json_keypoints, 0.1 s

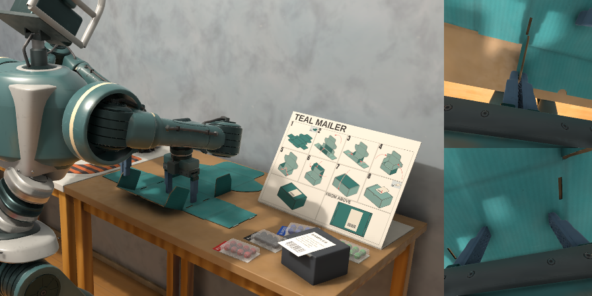R 467 -34 15, 1 0 -100, -1 -100 0, 95. L 364 105 78, -4 1 -100, 0 -100 -1, 3. Base. Camera -687 -1159 684, 73 61 -31, 65 -76 4
{"right": {"points": [466.1, -34.3, 135.0, 467.3, 23.4, 15.0, 466.7, -92.0, 15.0]}, "left": {"points": [368.2, 103.9, 197.9, 363.9, 93.0, 77.9, 364.0, 116.1, 78.1]}, "base": [0.0, 0.0, 0.000]}

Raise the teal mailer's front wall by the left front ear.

{"right": {"points": [465.0, -34.7, 123.4, 464.9, 22.8, 3.2, 465.3, -93.1, 3.7]}, "left": {"points": [419.4, 104.7, 201.9, 398.2, 91.6, 83.9, 398.1, 116.5, 83.8]}, "base": [0.1, -0.1, 0.000]}
